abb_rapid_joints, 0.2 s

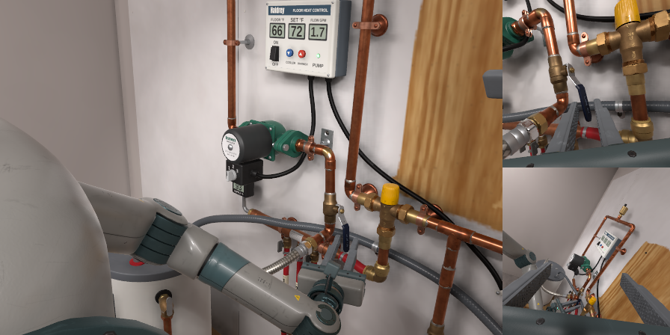R joints 77 58 -46 117 123 -42 138, 560 -119 1455, 26 96 -12, 91 -20 37, 128. L joints 58 26 -97 74 -36 -87 -62, 831 282 999, 89 44 16, 44 -90 0, 29. Torso joints 823. Camera 66 -263 1484, 63 71 -32, 75 -66 1
T_ROB_R: MoveAbsJ [77.0,58.1,-45.9,117.1,123.0,-42.2,138.1], vmax, fine, tool0;
T_ROB_R: g_MoveTo 128.0;
T_ROB_L: MoveAbsJ [58.2,25.7,-97.1,73.7,-36.0,-87.2,-62.0], vmax, fine, tool0;
T_ROB_L: g_MoveTo 28.8;
Set_torso [823.0];

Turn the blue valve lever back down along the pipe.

T_ROB_R: MoveAbsJ [77.0,58.2,-45.9,117.2,123.0,-42.1,138.1], vmax, fine, tool0;
T_ROB_L: MoveAbsJ [56.9,26.4,-97.4,79.5,-36.7,-92.0,-64.4], vmax, fine, tool0;
